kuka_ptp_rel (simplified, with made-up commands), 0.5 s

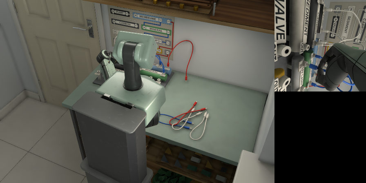R joints -50 49 62 -58 -85 -7, 689 403 128, 36 -76 -54, 89 45 -5, 0, tips 21 45 130, 25 62 131, 8 55 75, -13 52 68. Torso joints 532. Base. Camera -626 -442 1249, 64 42 -65, 51 -86 -4

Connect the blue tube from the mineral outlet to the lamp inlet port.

PTP_REL {A1 -2.62, A2 -0.76, A3 -4.24, A4 -10.42, A5 1.28, A6 7.01}
GRIP(0.3)
